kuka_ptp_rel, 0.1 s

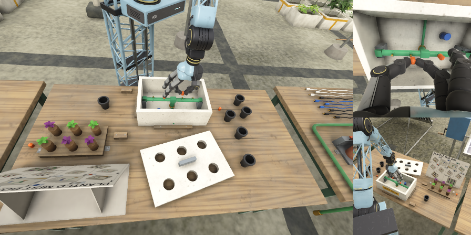R joints 9 39 -19 117 19 28 95, 568 -250 137, -4 -4 -100, -72 -69 6, 8, tips 0 -15 174, 30 95 177, 0 17 177, -30 94 177. Torso joints 581. Camera 859 -771 716, -30 51 -81, 77 63 12

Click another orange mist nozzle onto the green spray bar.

PTP_REL {A1 0.27, A2 0.39, A3 0.31, A4 0.01, A5 0.21, A6 -0.48, A7 -0.18}
GRIP(0.0)
